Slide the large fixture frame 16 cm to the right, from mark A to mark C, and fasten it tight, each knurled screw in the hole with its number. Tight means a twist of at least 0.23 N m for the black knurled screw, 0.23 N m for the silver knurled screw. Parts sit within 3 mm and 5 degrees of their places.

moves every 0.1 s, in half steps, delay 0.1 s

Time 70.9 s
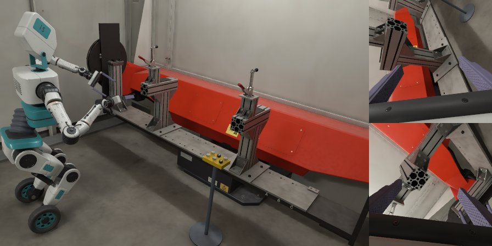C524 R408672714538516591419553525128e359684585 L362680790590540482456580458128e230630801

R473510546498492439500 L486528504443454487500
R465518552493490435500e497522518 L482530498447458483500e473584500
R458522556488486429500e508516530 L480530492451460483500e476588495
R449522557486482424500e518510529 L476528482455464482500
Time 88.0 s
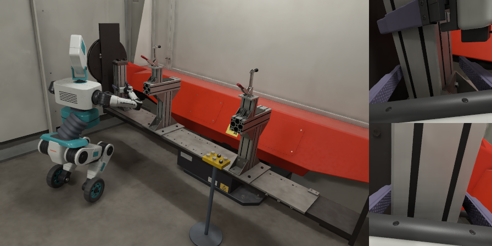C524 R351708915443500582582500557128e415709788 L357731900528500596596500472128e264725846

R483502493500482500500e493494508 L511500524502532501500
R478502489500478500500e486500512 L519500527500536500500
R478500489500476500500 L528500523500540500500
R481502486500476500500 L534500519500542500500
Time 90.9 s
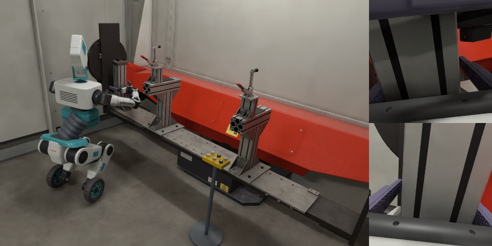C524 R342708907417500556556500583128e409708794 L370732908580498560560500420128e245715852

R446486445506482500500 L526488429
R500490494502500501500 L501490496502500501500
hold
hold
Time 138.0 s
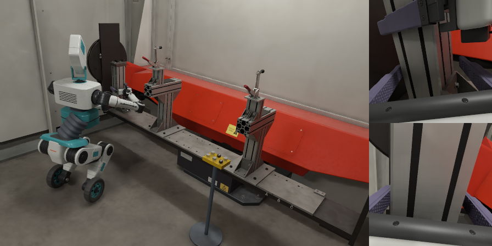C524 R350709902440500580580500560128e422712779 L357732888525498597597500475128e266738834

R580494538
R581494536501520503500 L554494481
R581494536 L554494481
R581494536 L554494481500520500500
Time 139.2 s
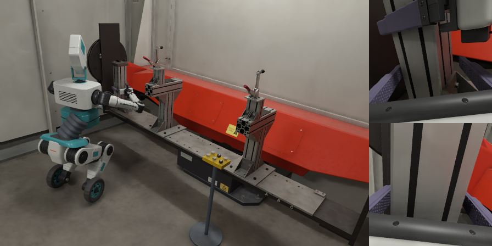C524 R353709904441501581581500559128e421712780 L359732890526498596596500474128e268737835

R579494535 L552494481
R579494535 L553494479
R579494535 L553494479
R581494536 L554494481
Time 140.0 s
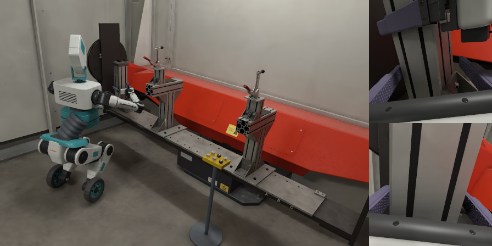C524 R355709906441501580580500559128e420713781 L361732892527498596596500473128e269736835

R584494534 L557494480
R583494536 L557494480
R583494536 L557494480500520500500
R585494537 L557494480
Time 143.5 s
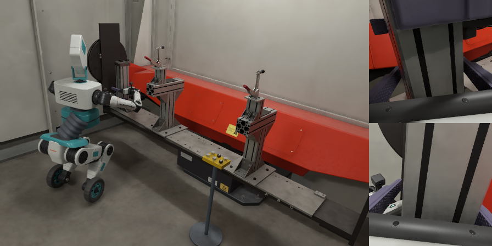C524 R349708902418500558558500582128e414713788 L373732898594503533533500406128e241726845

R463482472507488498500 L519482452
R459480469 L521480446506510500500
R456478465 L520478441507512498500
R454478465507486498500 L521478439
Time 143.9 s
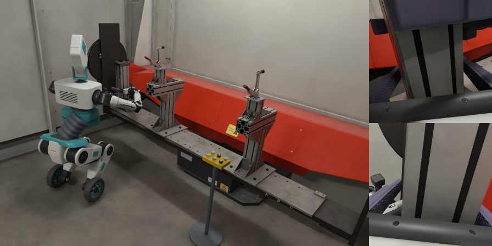C524 R349708902419499558558500581128e414713787 L373732898594503534534500406128e241724846

R454478460 L520478437
R452478460 L518478436
R450478457 L516480434
R450478457 L516480434509514499500
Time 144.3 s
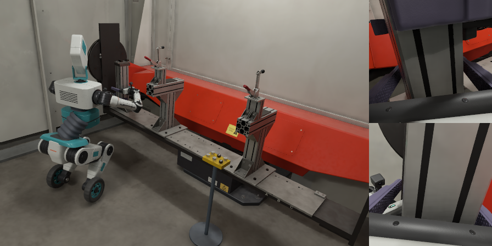C524 R349708901419499558558500581128e415713787 L373731897594503534534500406128e240724845

R450478457509484499500 L516480434
R451478455 L517482432
R449480455507484498500 L517482432
R449480455 L517482432
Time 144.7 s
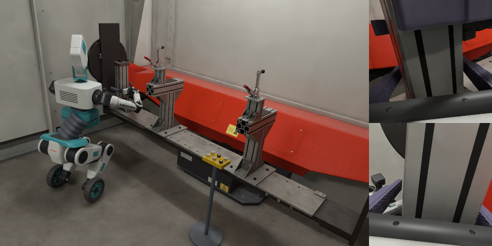C524 R348708900418499558558500582128e415713786 L372731896594502533533500406128e238725845

R449480455 L517482432
R450480453 L518484430
R450480453 L518484430
R448480452 L518484430
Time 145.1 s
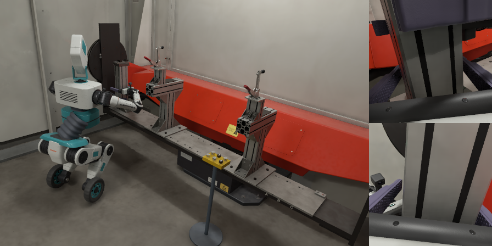C524 R347708899418499558558500582128e416713785 L371731895594502533533500406128e237724845

R448480452 L518484430
R448480450 L518484430
R450480451 L519484431
R450480451509482499500 L519484431
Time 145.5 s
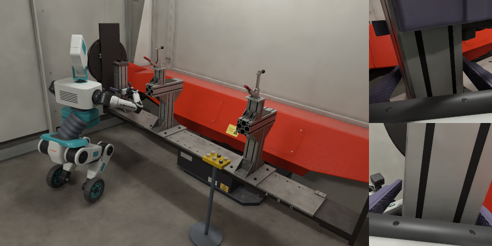C524 R346708898418500558558500582128e416714785 L369731894594502534534500406128e235724844

R448480450 L519484431
R448480450 L519484431506512500500
R448480450 L519486431
R448480450 L519486431
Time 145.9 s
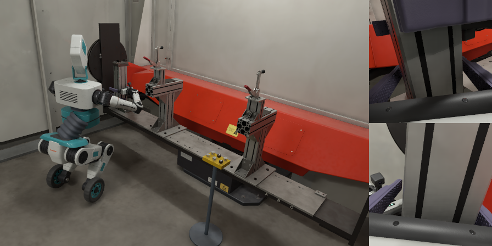C524 R345708896418499557557500582128e416714784 L369731893594502535535500406128e234723845

R450482451 L519486431
R450482451 L519486431
R450482451507484498500
R450482451 L521486433
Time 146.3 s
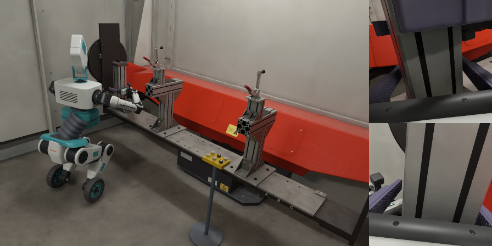C524 R344708895417499556556500583128e417714783 L367731892594502535535500406128e233722845

R450482451 L521486433
R450482451 L521486433
R452482454 L523486434
R452482454 L523486434
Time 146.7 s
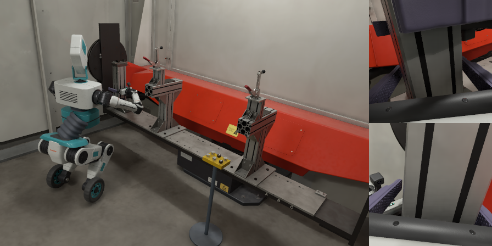C524 R344708894417499556556500583128e417715783 L367731891593502535535500406128e232722844

R452482454 L523486434
R452482454
R452482452 L523486434506514500500
R452482452
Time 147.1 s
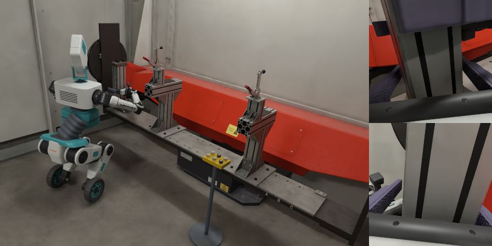C524 R343708893417500556556500583128e418715782 L366731890593502536536500407128e231722844

R452482452 L523486434
L523486434
R454482452509484499500
R454482452 L525486434
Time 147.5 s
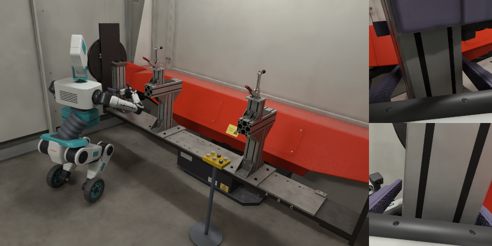C524 R342708892417500556556500583128e418715782 L365731889593502537537500407128e230721845

R453482454 L525486434
R452482452 L523486434
hold
R452482452 L523488434
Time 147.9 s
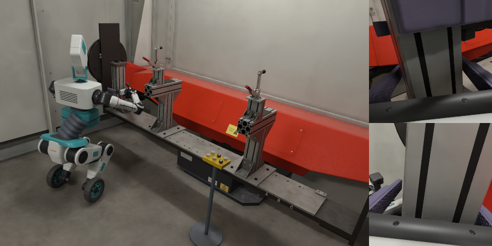C524 R342708892417500555555500583128e418715782 L365731889593502537537500407128e230721844

R452482452
R452482452507484498500 L523488434
R452482452 L523488434
R452484452 L523488434506516502500
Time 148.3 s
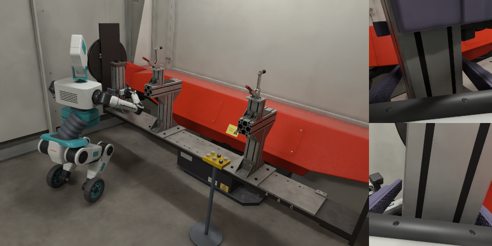C524 R342708891417499555555500583128e419715781 L364731888593502537537501407128e229721844

R452484452 L523488434
R452484452
R453484450 L523486432
R451484449 L523486432
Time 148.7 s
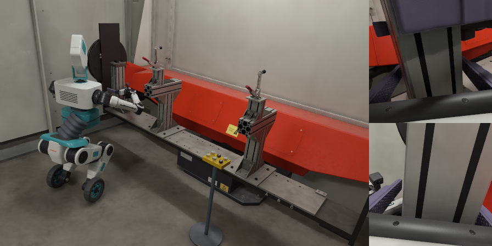C524 R341708891417499555555500583128e419715781 L364731887593502537537501407128e228720845

R451484449 L521486431
R451484447 L521488431506516500500
R451484447 L523488432
R451484447 L523488432
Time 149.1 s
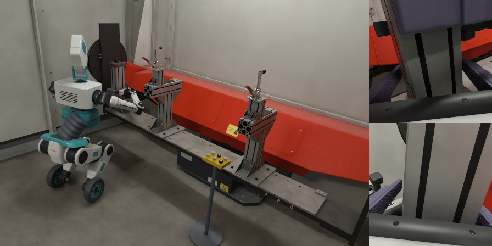C524 R341708890417500555555500583128e419715780 L363731887593502537537501407128e228720844

R453484450 L523488434506516500500
R453484450 L523488434
R453484450 L523488434
R453484450506484500500 L523488434
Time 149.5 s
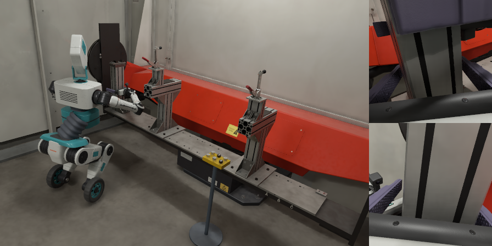C524 R340708889416500555555500584128e419715780 L363731886593502538538501407128e227720844

R453484450 L523488434
R453484450 L525488434
L525488434
R453484450507484498500 L525488432
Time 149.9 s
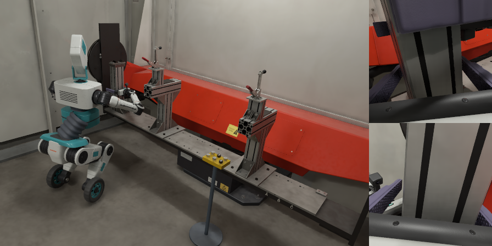C524 R339708888416499555555500584128e420716780 L362731885592502538538501408128e226720844

R453484450 L525488434
R453484450 L525488434504516499500
R453484450 L525488434
R453484450 L523488434
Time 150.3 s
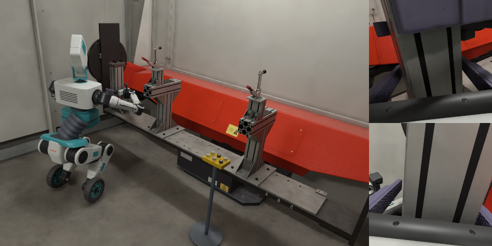C524 R339708887416500554554500584128e420716779 L361731884592502539539501408128e226719844

L525488434
R456484453
hold
hold
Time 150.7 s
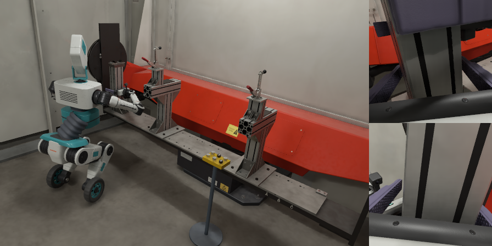C524 R338708887416500554554500584128e420716779 L361731884592502539539501408128e225719844

R459484458 L530488442
R462484461 L532488445
hold
R468488469 L530492444504520501500
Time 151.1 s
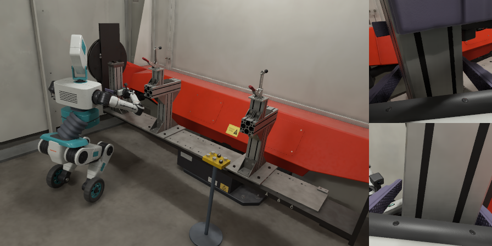C524 R337707885415499553553499585128e420716779 L361730883592501540540501408128e225719844

R474490475
R474490475 L529490453
R472490475 L528490450
R471490472 L526490449
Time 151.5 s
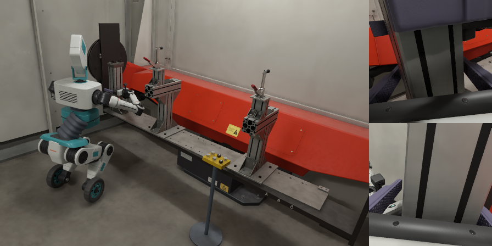C524 R336707884415499552552499585128e420716778 L361730882592501539539501408128e225719843

R472490470 L525490447
R470490468 L523492446
R468490467 L523492444
R467490465507488498500 L522492444
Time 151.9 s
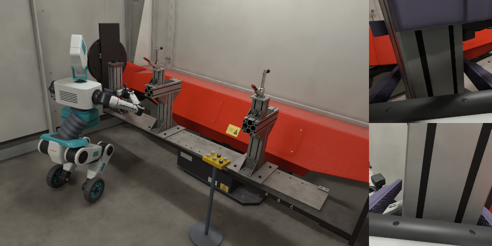C524 R336707884415499553553499585128e421716778 L361730882592501538538501407128e225719843

R466490462 L520492441504514501500
R464490460 L519492439
R463490457 L517492438
R462490455 L516492436
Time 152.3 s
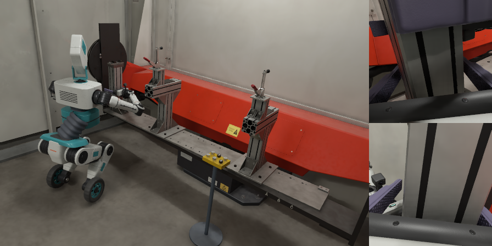C524 R336707884415499553553499585128e421716778 L361730881593502538538501407128e224719843

L516492436
R462490455504486499500 L516492436
R460492452 L516492436
R460492452 L516492434
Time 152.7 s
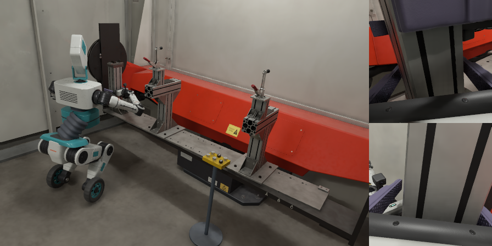C524 R336707883415498552552500585128e421716778 L360730881593502537537501407128e224719843

L516492436
R462492455505488497500 L518492436
hold
L519492439
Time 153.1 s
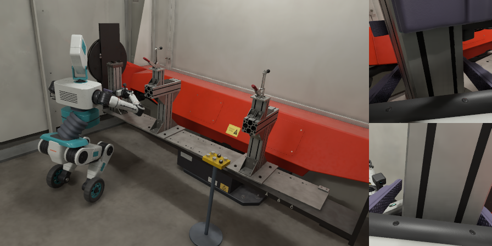C524 R335707882415499552552499585128e421716777 L359730880593502538538501407128e223719843

L521492439504512499500
hold
hold
R481498480503494499500 L509496469502508501500
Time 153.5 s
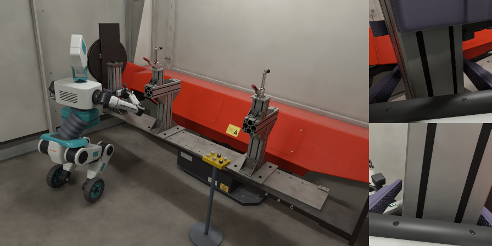C524 R335707882415499552552499585128e421716777 L359730880592502538538501408128e223719843

R497502497502500501500 L500498494500500500500
R503504505500506500500 L492500504501484498500
R510504509500510500500 L484500505503468499500
R515502513500514500500 L479502502504454499500
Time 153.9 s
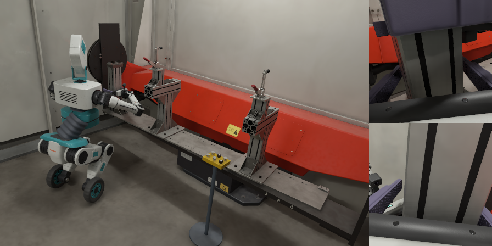C524 R335708882416499555555500584128e420717777 L358730880589501546546500411128e224719842

R512502516500518500500 L476504497503446499500
R517502518500520500500 L478506491501440498500
R521502515498520499500 L478504489501436498500
R519502512498520499500 L479504487503436499500e616570463
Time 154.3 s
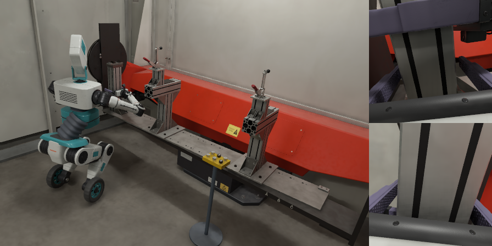C524 R339708886424499565566500576128e422716775 L353731879563500578578500437128e234729840

R517502512500520500500 L481504486503440499500e620556458
R515504511500516500500 L491502482501450498500e610540457
R514502509498512499500 L497502484501460498500
R509500505 L500502492501476498500
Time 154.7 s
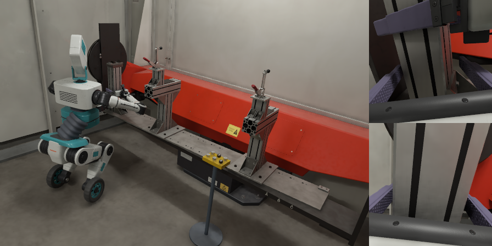C524 R342709889434499575575500566128e426712774 L350732875526498597597500474128e258741832

R502500501500502500500 L501500496
hold
hold
hold
R512498508501502498500 L511500499500504500500
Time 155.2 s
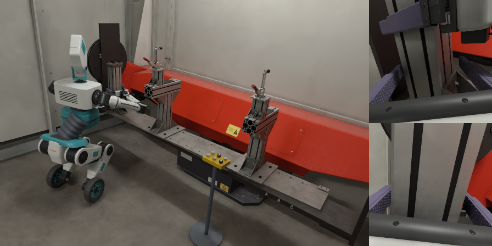C524 R343709889436500576576500564128e427710774 L350732875519498598598500481128e265743829

R525496514501506498500 L520500496500506500500
R536496519500508500500 L525500495500508500500
R545496524501512503500 L531498493500510500500
R554494527501514503500 L536498492500512500500
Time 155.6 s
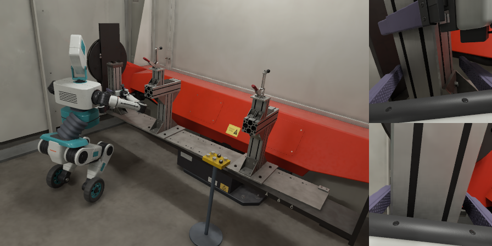C524 R343709889435501576576500565128e427710774 L350732875520498598598500480128e266743829

R559494531502516501500 L541498490500516500500
R563494532 L543496490
R567494533501516503500 L547496491
R570494536 L549496492500518500500
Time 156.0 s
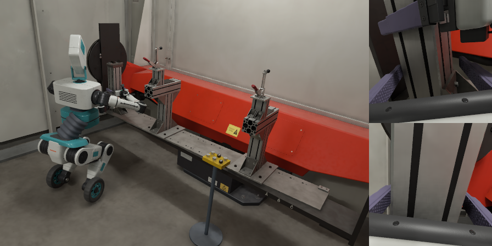C524 R343709889435500576576500565128e427710774 L351732875519498598598500481128e266743829

R570494536 L549496490
R572494537 L550496493
R574494540502518501500 L552496493
R575494540 L554496494
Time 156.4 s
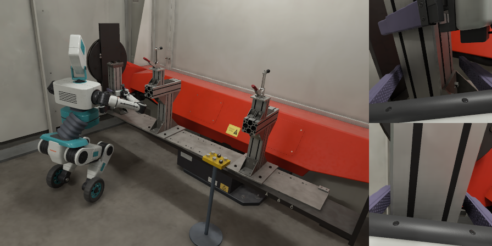C524 R344709890436501577577500564128e426711774 L351732876519498598598500481128e267742829

R575494540 L554496494
R575494542 L554496494
R575494542 L554496494500522500500
R577494543 L554496494
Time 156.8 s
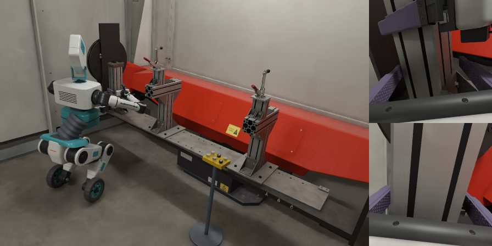C524 R345709891436501577577500564128e426711774 L352732877518498598598500482128e268742829

R579494543503518503500 L556496494
R579494543 L556496494
R579494543501520503500 L556496494
R581494544 L557496492
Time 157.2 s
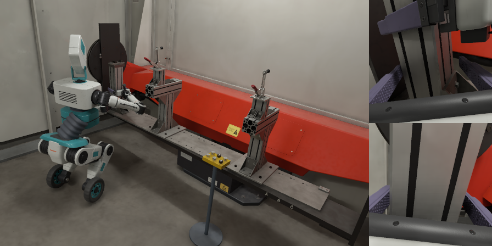C524 R346709892435500576576500565128e425712774 L354732878519498598598500481128e268742829

R579494543 L557496492500522500500
R581494544 L557496492
R581494544 L557496492
R581494544501522503500 L559496493
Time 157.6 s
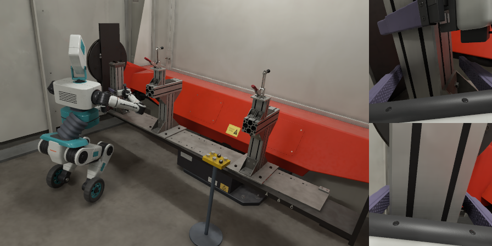C524 R347709894436501577577500564128e425713775 L355732880520498598598500480128e269741830

R583494544 L559496493500522500500
R581494544 L557496491
R581494544 L557496491
R583494544 L559496491
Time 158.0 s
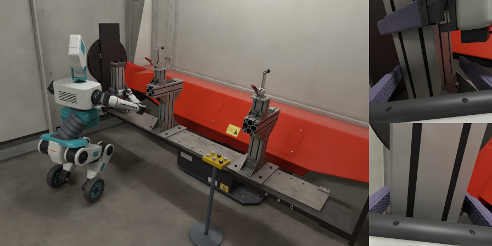C524 R349709895436501577577500564128e425713775 L356732881520499598598500480128e270741830

R581494544 L557494491
R583494544 L557494491502522501500
R583494543 L557494491
R583494543501522503500 L557494491
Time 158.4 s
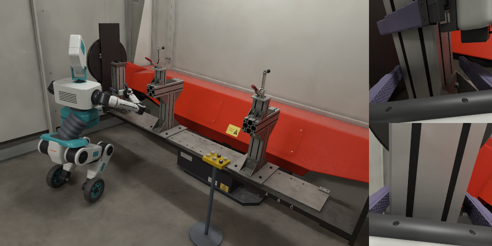C524 R350709896436501577577500564128e424713776 L358732882521498598598500479128e270740830

R583494543 L558494489500522500500
R583494543 L558494489
R581494542 L558494489
R583494543 L558494489
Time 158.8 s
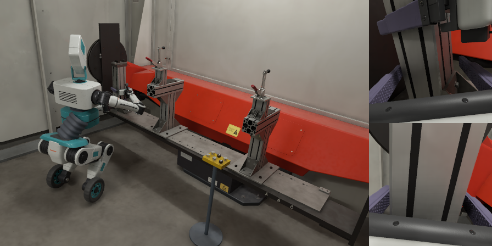C524 R352709898437501578578500563128e424713776 L359732884522498597597500478128e271740831

R583494543 L558494489
R583494543502522501500 L558494489
R583494543 L559494487
R583494543 L559494487
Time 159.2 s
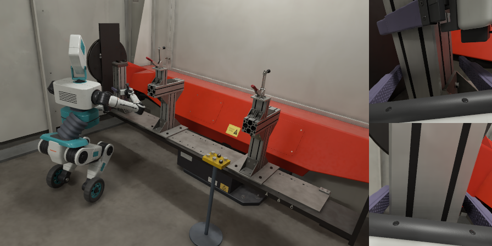C524 R353709899437501578578500563128e423714777 L360732885522498597597500478128e272739831

R583494543501522503500 L559494487500522500500
R584494541 L559494485
R582494540 L559494485
R582494540 L557494484
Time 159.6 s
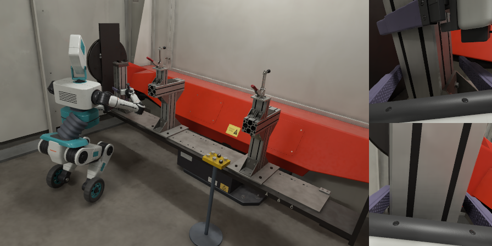C524 R355709900438501578578500562128e423714777 L362732887523498597597500477128e272739832

R584494541 L558494482
R582494538 L558494482
R582494538501522503500 L558494482
R582494538 L558494482501520498500
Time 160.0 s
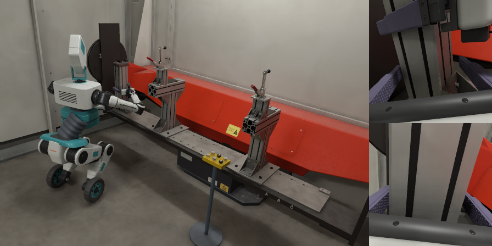C524 R356709902438501578578500562128e422714778 L363732888523498597597500477128e273738832

R582494538
L557494480502520501500
R581494536 L555494479
R579494535 L555494479
